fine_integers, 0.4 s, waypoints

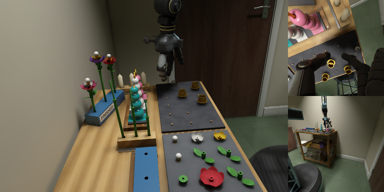R 686 45 905, 7 -2 -100, -24 -97 0, 33, tips 0 -29 175, 30 122 159, 0 27 178, -30 124 157. Base. Camera 573 910 1252, 22 -86 -46, -97 -20 -10
68618,4492,90521,31090,-3758,1177,3329,0,-2914,17535,3034,12204,15940,0,2745,17788,-3034,12422,15728,0,0,0

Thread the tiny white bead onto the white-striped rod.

66687,-5514,86348,31324,-2980,-64,3297,0,-2928,17528,3034,12609,15536,0,2707,17778,-3034,12375,15729,2,0,-1
